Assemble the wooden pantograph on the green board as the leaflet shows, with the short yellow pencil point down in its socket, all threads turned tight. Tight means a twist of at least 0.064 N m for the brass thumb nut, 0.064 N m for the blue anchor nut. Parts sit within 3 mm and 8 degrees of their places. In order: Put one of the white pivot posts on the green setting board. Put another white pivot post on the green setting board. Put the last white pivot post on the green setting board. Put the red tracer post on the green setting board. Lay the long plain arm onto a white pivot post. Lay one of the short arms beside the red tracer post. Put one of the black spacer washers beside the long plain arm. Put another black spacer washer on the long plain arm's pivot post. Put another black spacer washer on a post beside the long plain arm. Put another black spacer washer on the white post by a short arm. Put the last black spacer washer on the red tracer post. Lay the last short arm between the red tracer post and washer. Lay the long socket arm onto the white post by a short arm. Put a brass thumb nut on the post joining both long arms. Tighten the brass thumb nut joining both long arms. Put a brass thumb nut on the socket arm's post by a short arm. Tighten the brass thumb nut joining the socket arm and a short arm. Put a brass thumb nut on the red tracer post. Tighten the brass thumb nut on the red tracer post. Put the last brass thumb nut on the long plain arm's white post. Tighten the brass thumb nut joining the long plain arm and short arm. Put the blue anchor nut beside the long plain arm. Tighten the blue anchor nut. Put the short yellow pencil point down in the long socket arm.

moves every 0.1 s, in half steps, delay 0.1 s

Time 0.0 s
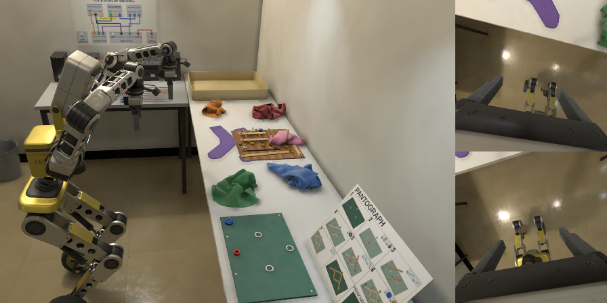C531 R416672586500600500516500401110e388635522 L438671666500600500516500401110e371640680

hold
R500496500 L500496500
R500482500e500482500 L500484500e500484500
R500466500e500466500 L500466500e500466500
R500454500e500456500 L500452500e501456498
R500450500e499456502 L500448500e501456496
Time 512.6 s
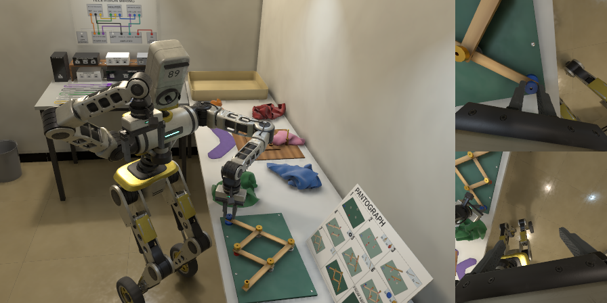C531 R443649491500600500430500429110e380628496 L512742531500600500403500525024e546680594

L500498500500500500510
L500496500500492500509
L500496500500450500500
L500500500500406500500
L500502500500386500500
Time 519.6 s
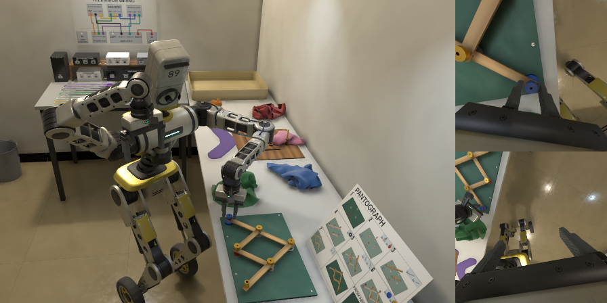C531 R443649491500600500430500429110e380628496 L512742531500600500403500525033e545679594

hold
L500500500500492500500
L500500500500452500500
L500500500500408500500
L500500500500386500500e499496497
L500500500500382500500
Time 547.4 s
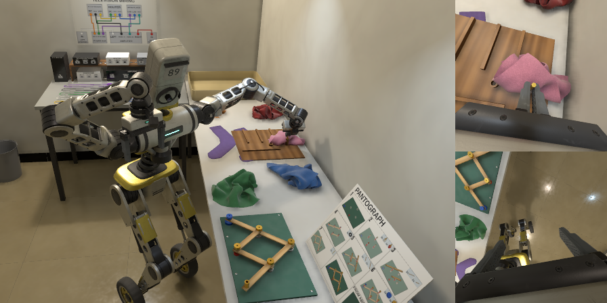C531 R443649491500600500430500429110e379627496 L592735697490580559599500516006e532663679

Le507472481
L498490499e505468482
L498470499
L499452497
L500442494
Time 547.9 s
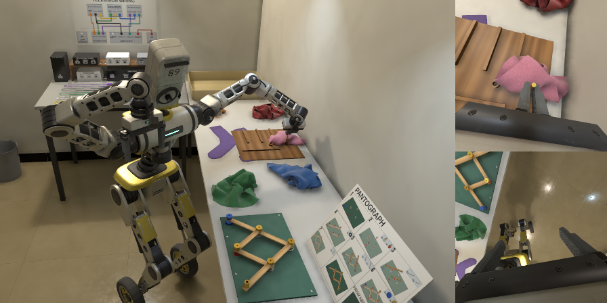C531 R443649491500600500430500429110e379627496 L592729697491581558599500516006e533654674

L503442475
L510448446
L512450423
L513448417
L509442422500502500500
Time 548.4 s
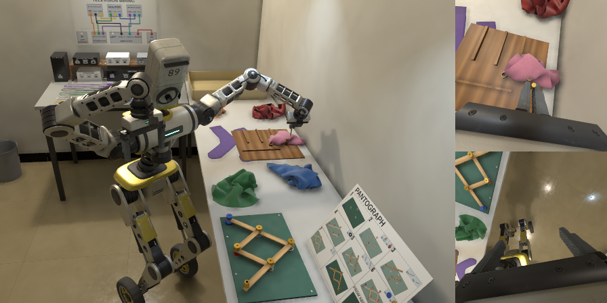C531 R443649491500600500430500429110e379627496 L594716684491580559599500516006e533649671

L502438434500506500500
L486448435498516499500
L469474426498528499500
L455494416500538500500
L452500413499540502500
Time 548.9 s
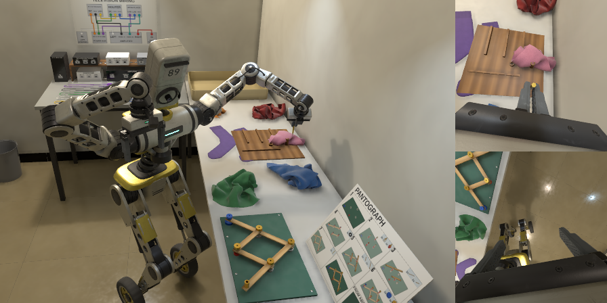C531 R443649491500600500430500429110e379627496 L589704662503580559600499496006e530639667

L453502411499540502500
L455502412499540502500
L453502409497540501500
L453502409497540501500
L453502409499540502500
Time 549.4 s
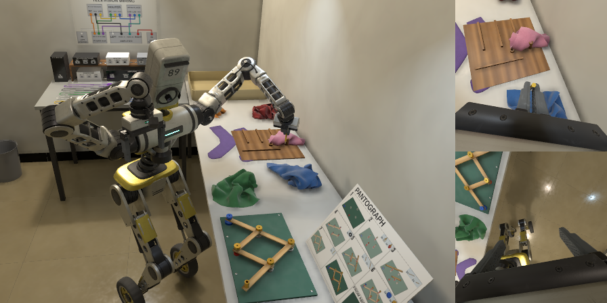C531 R443649491500600500430500429110e379627496 L577704638524581554592500460006e528633665

L453502409499540502500
L459502422497534501500
L471502442498526499500
L481502465498516499500
L493502484
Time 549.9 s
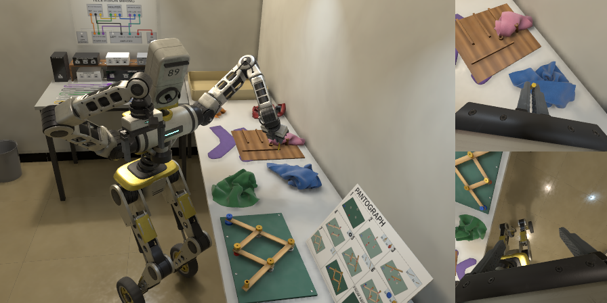C531 R443649491500600500430500429110e379627496 L568704621537581546578500438006e529630659

hold
L500500500499500502500
L500500500
hold
B500500497
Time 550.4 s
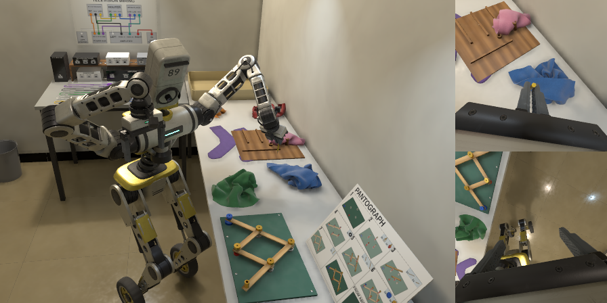C531 R443649491500600500430500429110e379627496 L568704620537581545577500437006e529630658

B500500489
B500500478
R498500499 B500500466
L499500497 B500500455
B500500445
